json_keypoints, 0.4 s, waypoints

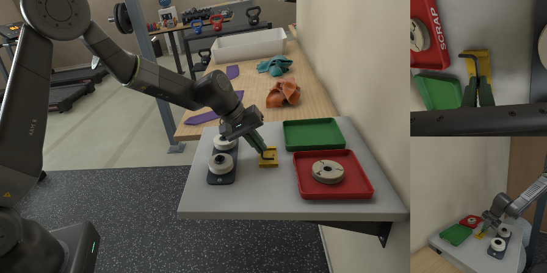R 689 145 36, 44 -17 -88, -81 36 -47, 5. Camera 495 -420 467, 7 85 -52, 96 -19 -19
{"arm": {"points": [636.3, 165.2, 141.5, 699.6, 140.7, 41.7, 679.3, 149.7, 29.8]}}

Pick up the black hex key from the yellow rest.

{"arm": {"points": [636.2, 138.9, 190.5, 676.7, 142.8, 77.2, 661.3, 155.7, 74.0]}}
